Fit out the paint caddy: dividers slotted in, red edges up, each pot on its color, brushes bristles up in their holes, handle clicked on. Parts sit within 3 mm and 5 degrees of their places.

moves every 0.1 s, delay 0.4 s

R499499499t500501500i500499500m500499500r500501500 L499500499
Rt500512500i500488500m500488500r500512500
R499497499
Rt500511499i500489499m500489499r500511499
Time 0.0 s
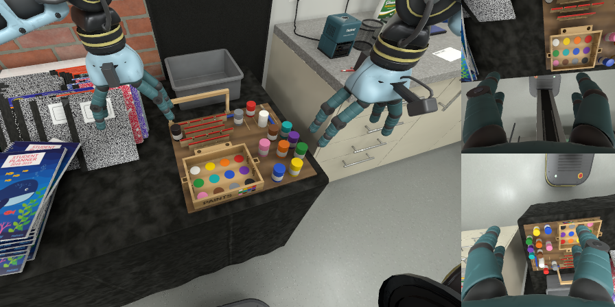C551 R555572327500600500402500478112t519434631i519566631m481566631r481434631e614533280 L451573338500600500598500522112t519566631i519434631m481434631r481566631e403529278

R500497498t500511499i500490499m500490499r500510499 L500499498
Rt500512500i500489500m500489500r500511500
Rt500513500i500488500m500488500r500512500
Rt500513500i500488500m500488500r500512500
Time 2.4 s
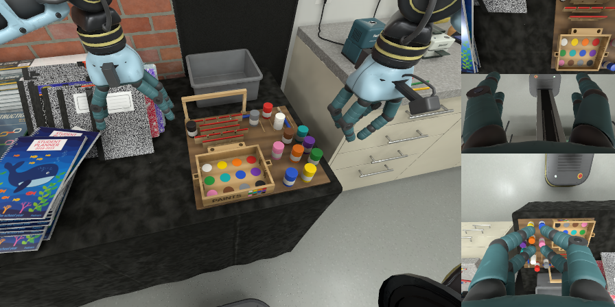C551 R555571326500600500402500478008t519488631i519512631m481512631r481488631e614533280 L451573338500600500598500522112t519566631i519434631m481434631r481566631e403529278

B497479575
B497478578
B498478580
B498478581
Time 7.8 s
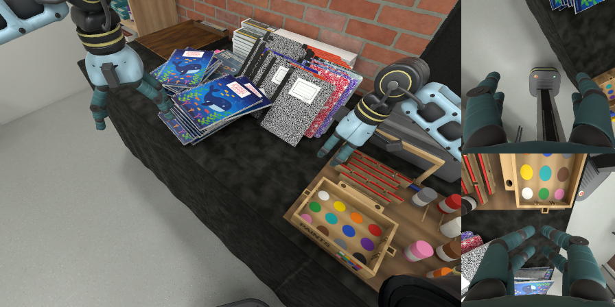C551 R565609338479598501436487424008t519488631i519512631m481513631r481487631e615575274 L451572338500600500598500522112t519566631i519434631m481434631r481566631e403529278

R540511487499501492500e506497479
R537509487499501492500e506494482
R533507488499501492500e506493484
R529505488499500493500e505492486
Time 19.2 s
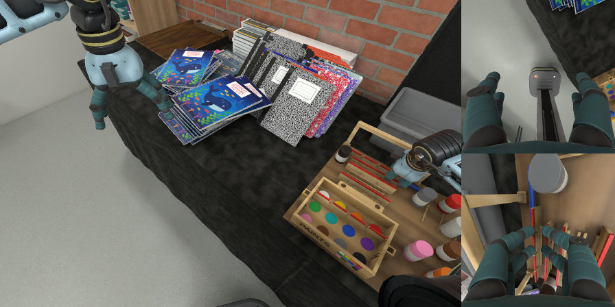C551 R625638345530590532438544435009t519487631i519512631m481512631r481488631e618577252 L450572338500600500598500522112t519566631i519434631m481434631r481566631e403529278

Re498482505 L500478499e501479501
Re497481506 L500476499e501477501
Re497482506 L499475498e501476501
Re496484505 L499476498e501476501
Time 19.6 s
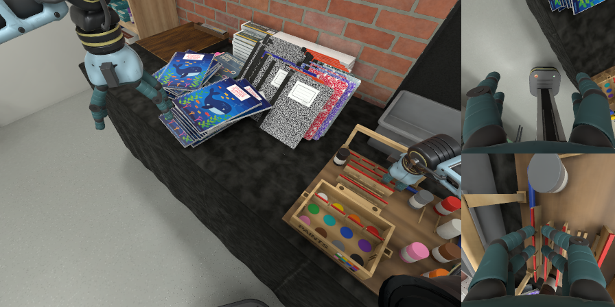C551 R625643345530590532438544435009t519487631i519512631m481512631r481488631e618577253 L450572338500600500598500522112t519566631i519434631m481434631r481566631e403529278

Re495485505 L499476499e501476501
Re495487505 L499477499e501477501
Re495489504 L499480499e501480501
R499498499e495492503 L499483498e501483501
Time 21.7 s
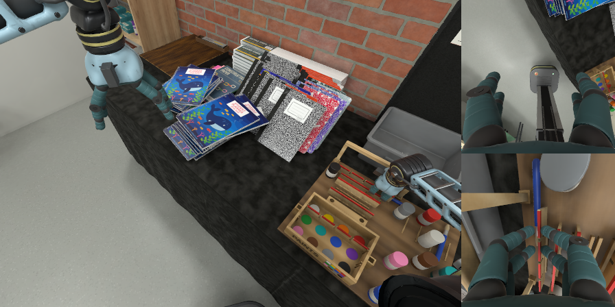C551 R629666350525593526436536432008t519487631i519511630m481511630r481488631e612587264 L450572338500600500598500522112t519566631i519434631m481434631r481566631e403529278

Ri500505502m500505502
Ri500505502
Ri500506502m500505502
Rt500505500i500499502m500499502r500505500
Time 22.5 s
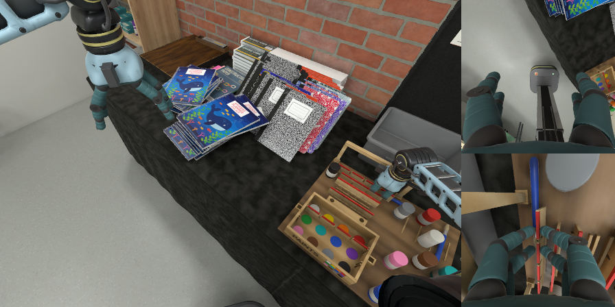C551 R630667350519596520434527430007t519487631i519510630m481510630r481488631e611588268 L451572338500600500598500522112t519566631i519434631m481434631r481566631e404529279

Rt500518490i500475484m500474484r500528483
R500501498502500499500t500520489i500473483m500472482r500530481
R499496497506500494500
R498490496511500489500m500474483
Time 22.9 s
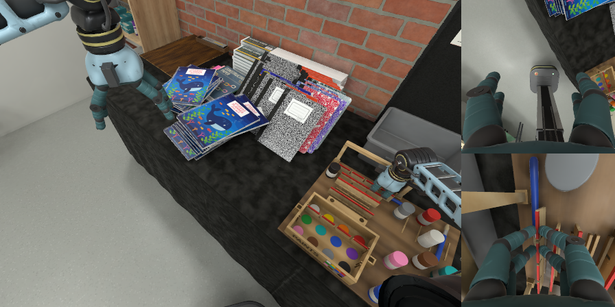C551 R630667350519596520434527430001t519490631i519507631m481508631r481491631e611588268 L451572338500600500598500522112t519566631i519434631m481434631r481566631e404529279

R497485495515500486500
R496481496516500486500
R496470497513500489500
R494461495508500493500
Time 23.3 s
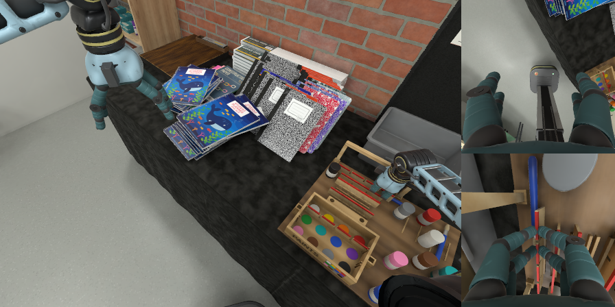C551 R629667349522595523435532431000t519492630i519506630m481506630r481492631e612587264 L450572338500600500598500522112t519566631i519434631m481434631r481566631e403529278

R485465482501500499500
R473477468496500504500t500517491i500473483m500472482r500527482
R463489455493500508500
R459495449491500509500
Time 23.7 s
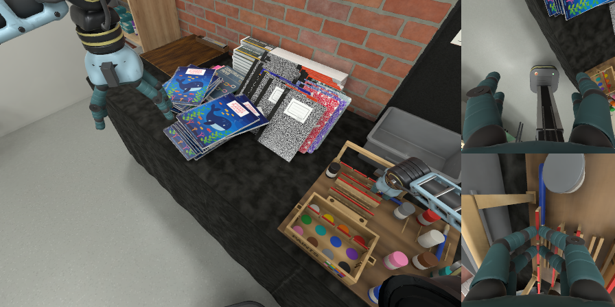C551 R628659349536585538441552438000t519493630i519507630m481507630r481493630e616582256 L450572338500600500598500522112t519566631i519434631m481434631r481566631e403529278

R457497447490500509500
R457498446490500509500
R457499446490500509500
R457499446491500509500e487508465
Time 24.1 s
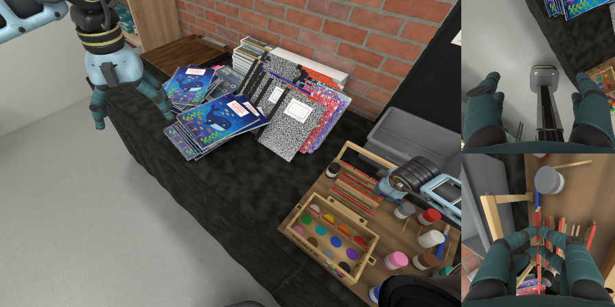C551 R619651337532588535439547436000t519493630i519507630m481507630r481493630e618578245 L450572338500600500598500522112t519566631i519434631m481434631r481566631e403529278

R457499447491500509500e485508466
R457500447490500509500e481512465
R458504448490500509500e480511468
R461508453491500509500e483507473
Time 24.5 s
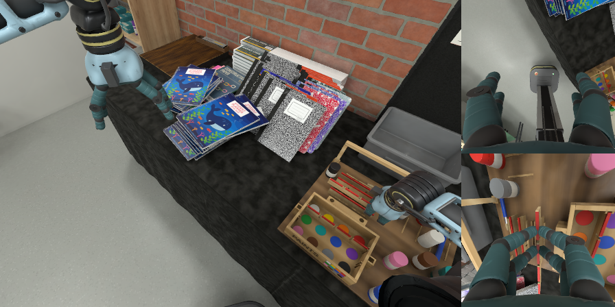C551 R604651319522594524435533432000t519493630i519507630m481507630r481493630e615580233 L450572338500600500598500522112t519566631i519434631m481434631r481566631e403529279

R473507467494500506500e489503483
R486504483
hold
hold
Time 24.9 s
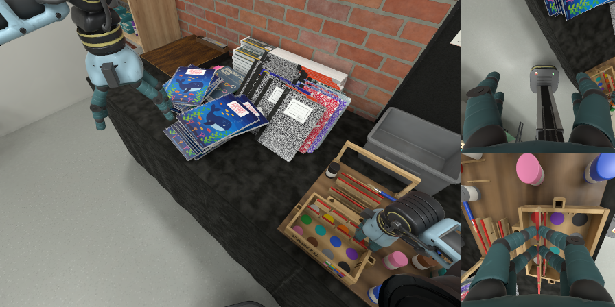C551 R589652300512598514432518429000t519493630i519507630m481507630r481493630e609583221 L450572338500600500598500522112t519566631i519434631m481434631r481566631e403529279

hold
R493501505499500502500
R488503509499500503500
R489504509
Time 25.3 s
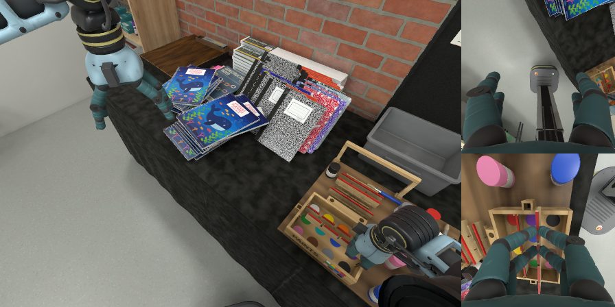C551 R584654294508599510431513428000t519493630i519507630m481507630r481493630e607583219 L450572338500600500598500522112t519566631i519434631m481434631r481566631e403529279

R494504505
R498504501501500501500
R499503499
R500502498
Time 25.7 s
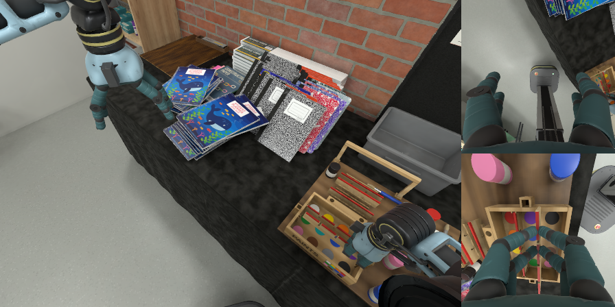C551 R581655297506599509431511428000t519493630i519507630m481507630r481493630e608586223 L450572338500600500598500522112t519566631i519434631m481434631r481566631e403529279

R500502498
R500503498
R501503498
R500503499
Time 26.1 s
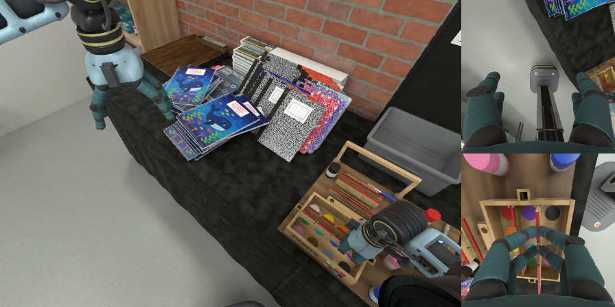C551 R581656297505599509431510428000t519493630i519507630m481507630r481493630e608586223 L450572338500600500598500522112t519566631i519434631m481434631r481566631e403529279

R500502499
R499503500499500499500
R499502500499500498500
R499502500
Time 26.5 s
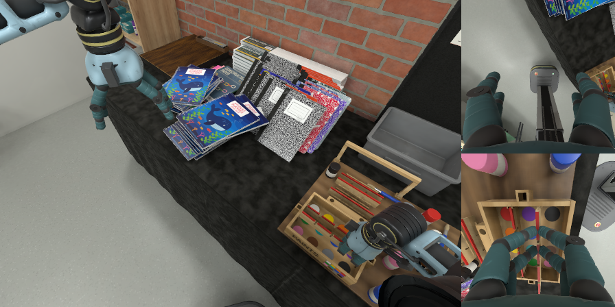C551 R581657297505599509431510428000t519493630i519507630m481507630r481493630e607586223 L450572338500600500598500522112t519566631i519434631m481434631r481566631e403529279

hold
hold
hold
R499503499i500473482m500472480
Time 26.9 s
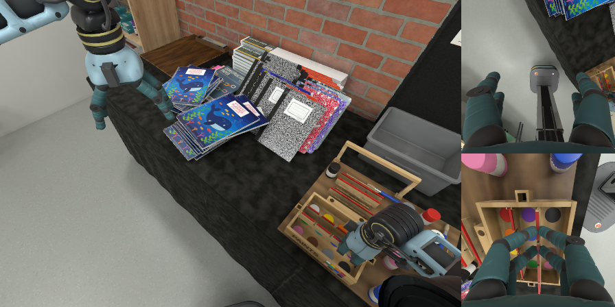C551 R581658297506599509431511428000t519493630i519507630m481507630r481493630e607587224 L450572338500600500598500522112t519566631i519434631m481434631r481566631e403529279

R499508499
R499512499499500499500
R500513499
R500512499
R500511499
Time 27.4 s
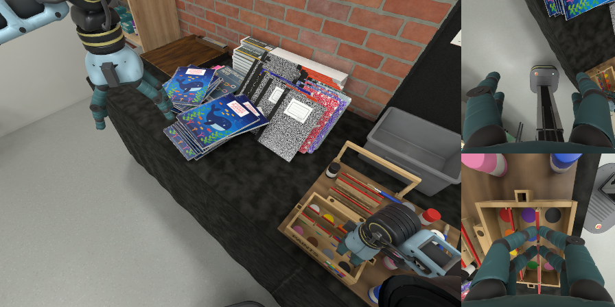C551 R581659297507599508431511428000t519493630i519507630m481507630r481493630e607587225 L450572338500600500598500522112t519566631i519434631m481434631r481566631e403529279

R499508499
R499505499
R499502499
hold
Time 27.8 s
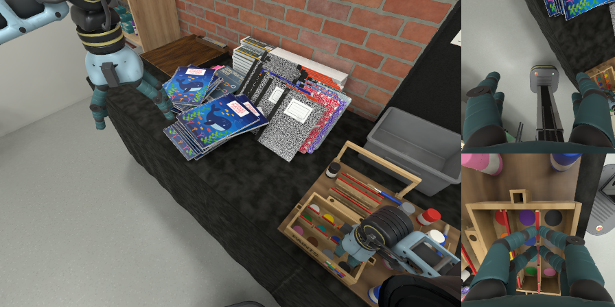C551 R581664297508599507431511428000t519493630i519506630m481507630r481493630e607589226 L450572338500600500598500522112t519566631i519434631m481434631r481566631e403529279

hold
Rt500508497i500485493m500485492r500515493
Rt500500501i500501500m500501500r500501500
Rt500498500i500502500m500502500r500498500
hold
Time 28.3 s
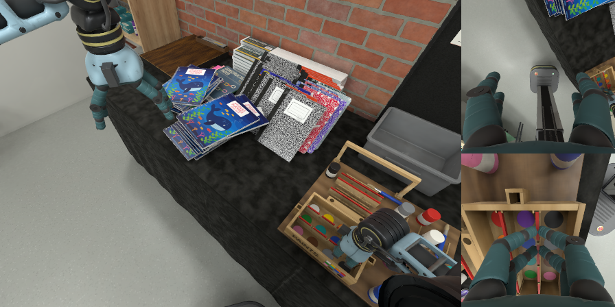C551 R581666297508599508431511428000t519492630i519507630m481507630r481493630e607590226 L450572338500600500598500522112t519566631i519434631m481434631r481566631e403529279

Rt500499499
hold
R500491500
R500476500
R507471510500500501500
R519479527498500502500
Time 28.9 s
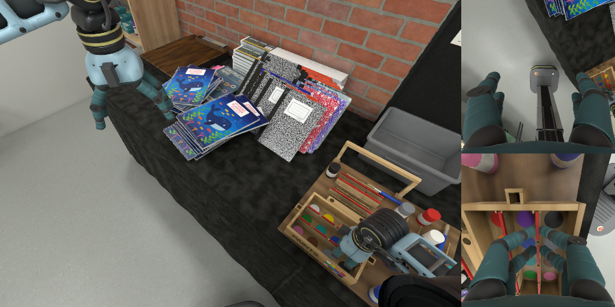C551 R581666297507599507431511428003t519490630i519509630m481509630r481490631e606590226 L450572338500600500598500522112t519566631i519434631m481434631r481566631e403529279

R530490544498499503500t500501500
R535497552497500503500i500500499m500500499r500499500
R536499553497500503500t500499501i500502500m500502500r500498500
R536498552497500502500t500498501i500503501
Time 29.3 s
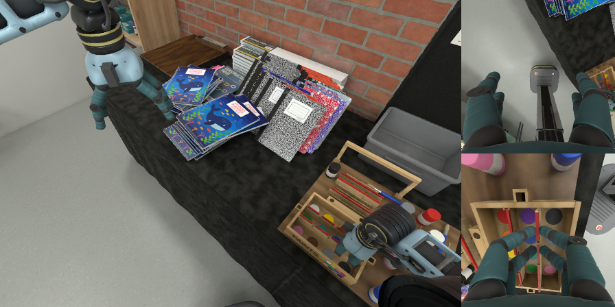C551 R582659299507600507431510428004t519490630i519510630m481510630r481490630e608588228 L450572338500600500598500522112t519566631i519434631m481434631r481566631e403529279

R534503549498500502500t500498501m500502501r500498500
R532511546498500502500r500498501
R524514536499500502500m500501501
R514509520t500499500
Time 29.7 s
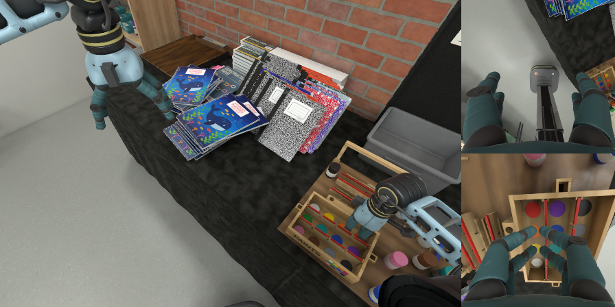C551 R594658317503600503431504428004t519490630i519510630m481510630r481489630e611590245 L450572338500600500598500522112t519566631i519434631m481434631r481566631e403529278

hold
R500500499i500501500
hold
hold
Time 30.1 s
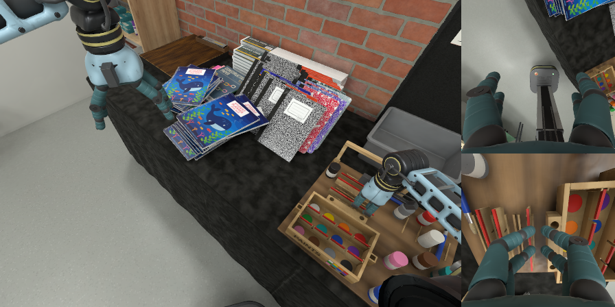C551 R605662333499600500431499428007t519488631i519512631m481512631r481487631e610590258 L450572338500600500598500522112t519566631i519434631m481434631r481566631e403529278

R499507499
R500513499
R499515499
R499513498500500499500
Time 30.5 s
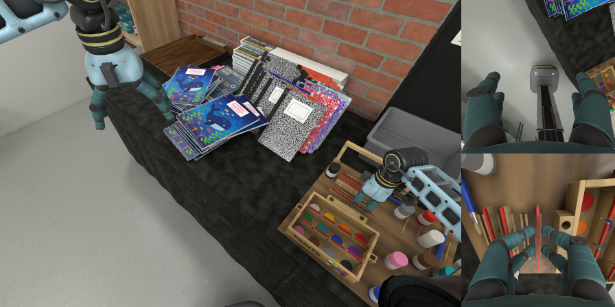C551 R605662334500600500431500427009t519488631i519512631m481512631r481487631e610591259 L450572338500600500598500522112t519566631i519434631m481434631r481566631e403529278

R499508498
hold
hold
hold
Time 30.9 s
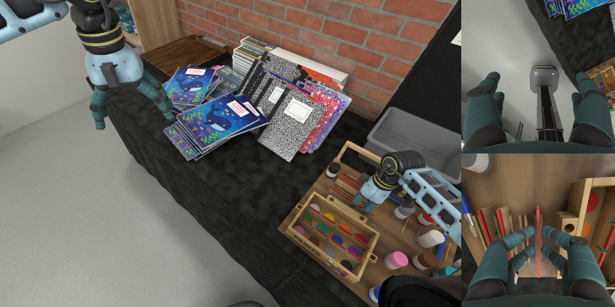C551 R605667334500600500431500427009t519488631i519513631m481512631r481487631e609592259 L450572338500600500598500522112t519566631i519434631m481434631r481566631e403529278

Rt500504501i500496501m500495500r500506500
hold
Rt500505500i500496500m500495500r500506500
Rt500506500i500494500m500499500
Rt500508496i500488494m500488494r500512494
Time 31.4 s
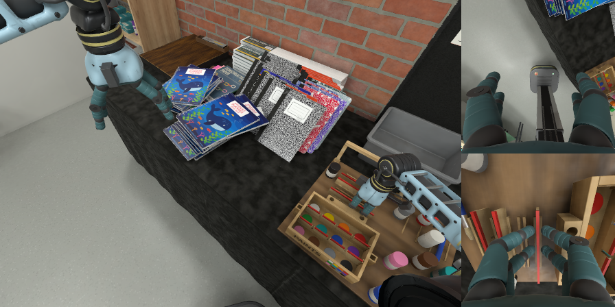C551 R605668333500600500431500427007t519488631i519512631m481511631r481488631e609593260 L450572338500600500598500522112t519566631i519434631m481434631r481566631e403529278

Rt500515492i500477487m500477487r500523487
Rt500520487i500469479m500469479r500530479
Ri500470480m500470480r500529480
R500494499
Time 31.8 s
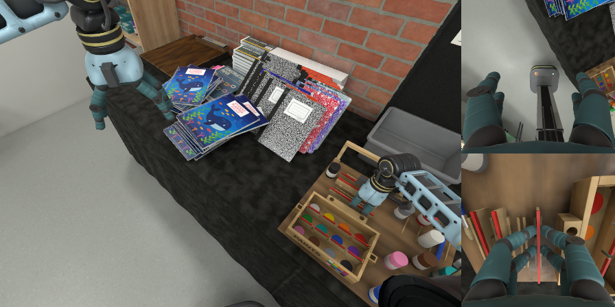C551 R605668333500600500431500427000t519493632i519508632m481509631r481492632e609593259 L450572338500600500598500522112t519566631i519434631m481434631r481566631e403529278

R500486499
R498474498500496500500
R496463495500488500500
R491464489500477500500
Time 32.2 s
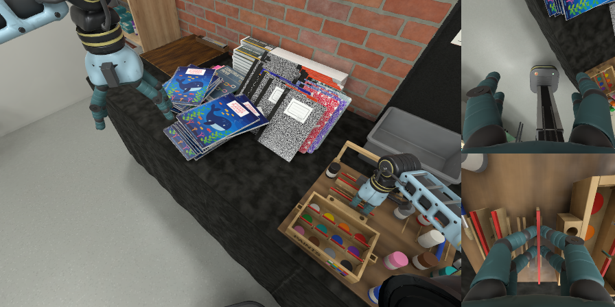C551 R605668333500600500431500427000t519494630i519507631m481508631r481494631e609592259 L450572338500600500598500522112t519566631i519434631m481434631r481566631e403529278

R485474483500466501500
R481486478499458501500
R479494476499454500500e508487488
R478498476499453500500
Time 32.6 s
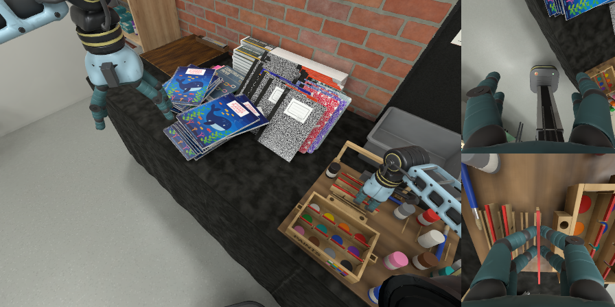C551 R604657332501600500441501419000t519494630i519507631m481508631r481494631e613587257 L450572338500600500598500522112t519566631i519434631m481434631r481566631e403529278

R477499475500452500500t500518490
R477499475500452501500
R477499474500453501500
R477499475500453501500
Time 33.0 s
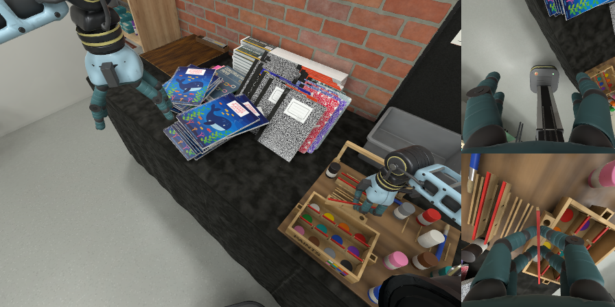C551 R597654325500600500491500400000t519494630i519507631m481508631r481494631e617581252 L450572338500600500598500522112t519566631i519434631m481434631r481566631e403529278

R477499475500454500500
R482500480499462500500
R489499488499478500500
hold
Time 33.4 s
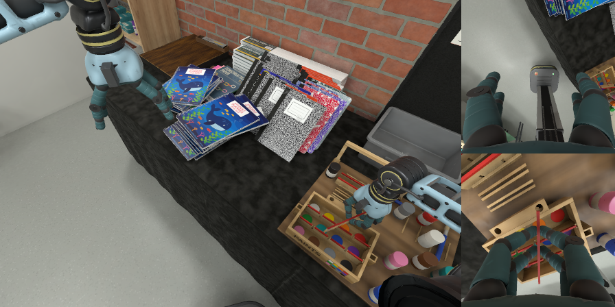C551 R589654316500600500549500413000t519494630i519507631m481508631r481494631e619576249 L450572338500600500598500522112t519566631i519434631m481434631r481566631e403529278

R499499498500498501500
hold
hold
hold
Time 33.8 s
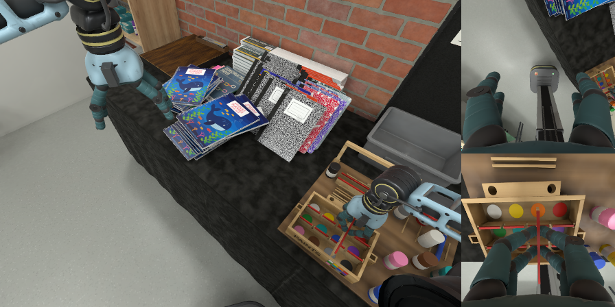C551 R584654311500600500575499434000t519494630i519507631m481508631r481494631e620574248 L450572338500600500598500522112t519566631i519434631m481434631r481566631e403529279

R512502494498501499500
R522505490496501499500e497505488
R521507490e496508486
R510506494498500500500e495511492
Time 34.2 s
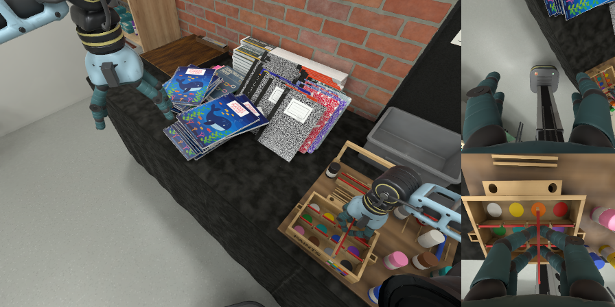C551 R584654311500600500575500434000t519494630i519507631m481508631r481494631e620574248 L450572338500600500598500522112t519566631i519434631m481434631r481566631e403529279

R503505497
R499504499
R500503500
R500502500
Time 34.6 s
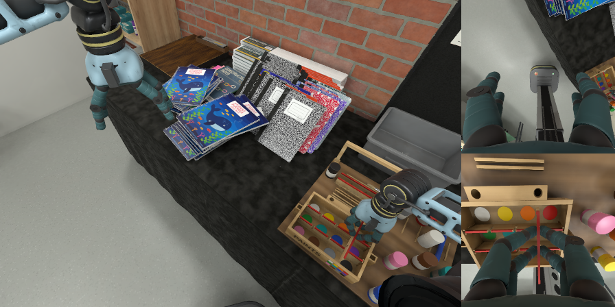C551 R591656309500600496575497434000t519494630i519507631m481508631r481494631e618576244 L450572338500600500598500522112t519566631i519434631m481434631r481566631e403529279

R500502499
R499503499501500499500
R499504498
R499504498502500498500
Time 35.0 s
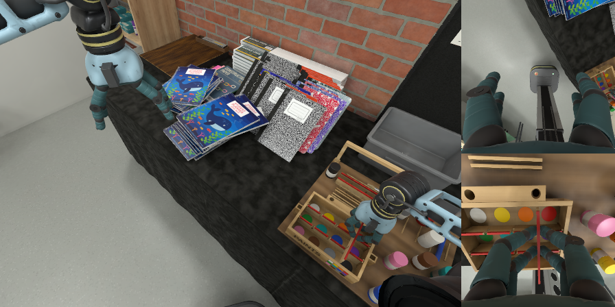C551 R591658309500600496575497434000t519494630i519507631m481508631r481494631e618577244 L450572338500600500598500522112t519566631i519434631m481434631r481566631e403529278

R499503498
hold
hold
hold
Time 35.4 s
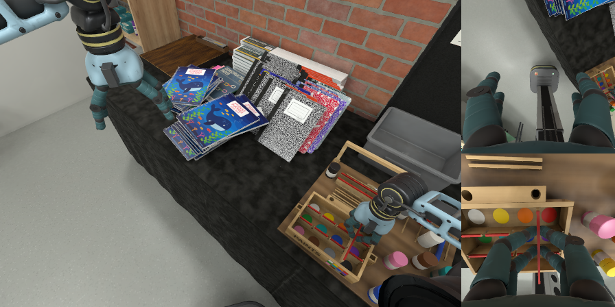C551 R591659309501600497575497434000t519494630i519507631m481508631r481494631e618578244 L450572338500600500598500522112t519566631i519434631m481434631r481566631e403529278

R499503499
R499508499501500499500
R499511499
R499513499
R499512499
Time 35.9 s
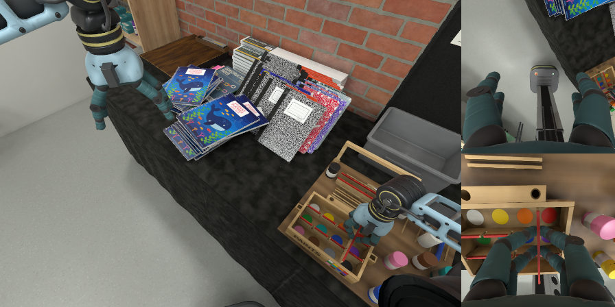C551 R591660308502600497575497434000t519494630i519507631m481508631r481494631e618578244 L450572338500600500598500522112t519566631i519434631m481434631r481566631e403529279

R500511499
R500508499
R499505498
R499502499
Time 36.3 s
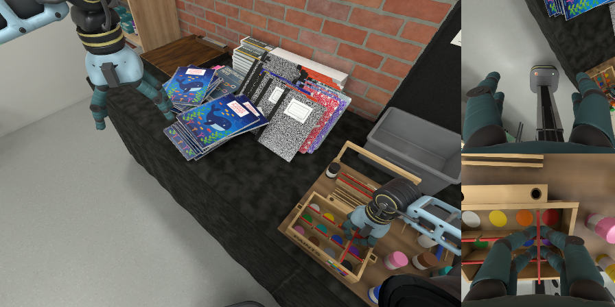C551 R591664308503600498575497434000t519494630i519507631m481508631r481494631e617579245 L450572338500600500598500522112t519566631i519434631m481434631r481566631e403529278

hold
hold
hold
Rt500513494i500476486m500477487r500522487
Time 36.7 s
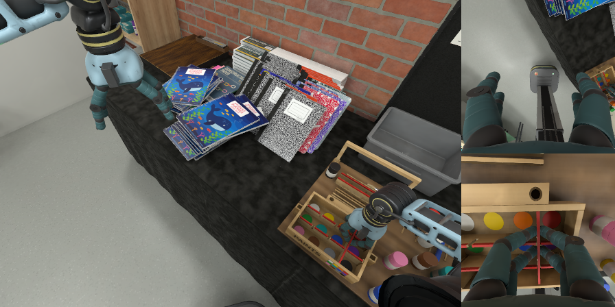C551 R591667308503600498575497434000t519494630i519507631m481508631r481494631e617580246 L450572338500600500598500522112t519566631i519434631m481434631r481566631e403529278

Rt500505498i500491496m500492496r500508496
Rt500499500i500501500m500501500r500499500
Rt500497500i500503500m500503500r500497500
Rt500497500i500503500m500503500r500497500
hold
Ri500502500r500498500
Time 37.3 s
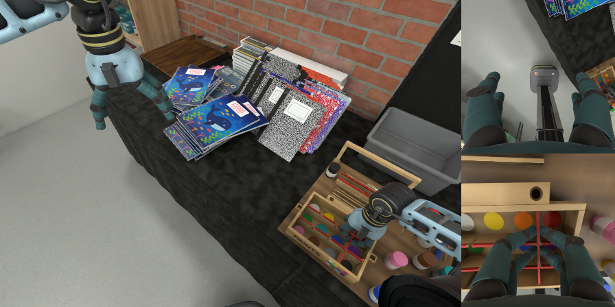C551 R591667309503600498575497434000t519493631i519508631m481508631r481493631e617580246 L450572338500600500598500522112t519566631i519434631m481434631r481566631e403529279

Rt500499500r500498500
R499496499t500499500m500501500r500498500
R500484500500503500500t500499500
R502473503500508500500t500499500
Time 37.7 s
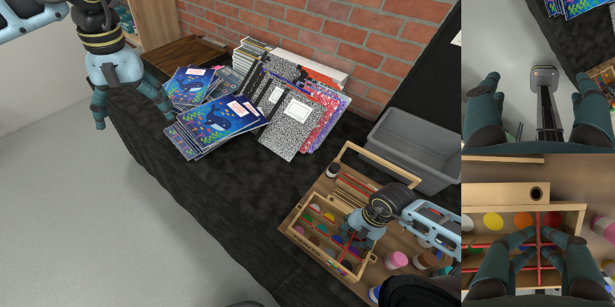C551 R591667308503600498575497434006t519489631i519511631m481511631r481490631e617580246 L450572338500600500598500522112t519566631i519434631m481434631r481566631e403529278

R508474512501519500500
R515482522501531500500
R521491530501539500500
R522496533501541500500
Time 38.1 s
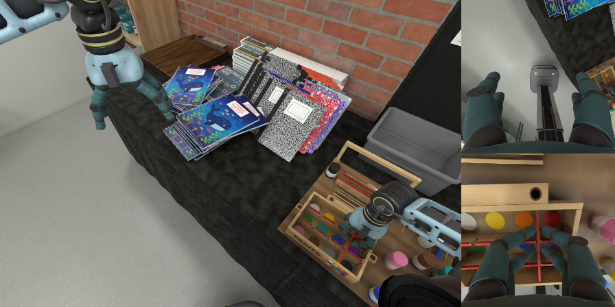C551 R591663309503600498572497431008t519488631i519512631m481512631r481488631e618579245 L450572338500600500598500522112t519566631i519434631m481434631r481566631e403529278

R523499533501542500500
R523499533501542500500
R523499533501542500500
R522499533501542499500
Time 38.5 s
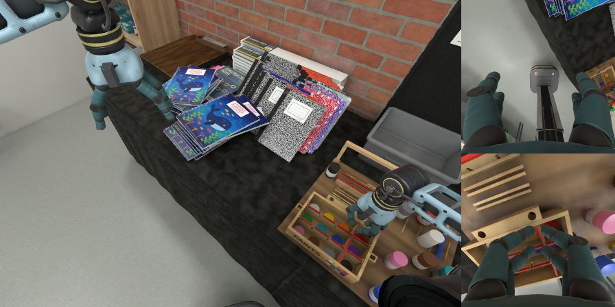C551 R597659318501600498537498407008t519488631i519512631m481512631r481488631e616582249 L450572338500600500598500522112t519566631i519434631m481434631r481566631e403529279

R522500533501542499500
R522501532501541499500e484516528
R520507530502541499500
R517512525502538499500
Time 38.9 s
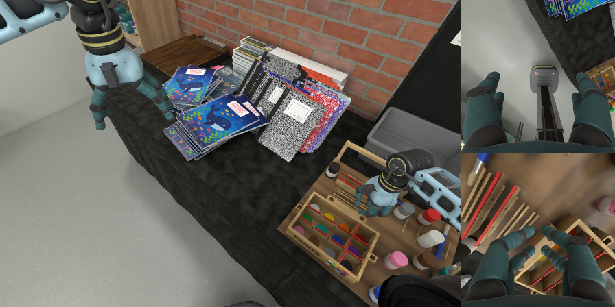C551 R606659331500600498486498401008t519488631i519512631m481512631r481488631e613587257 L450572338500600500598500522112t519566631i519434631m481434631r481566631e403529278

R510510516501526499500
R504505507501513499500
hold
hold
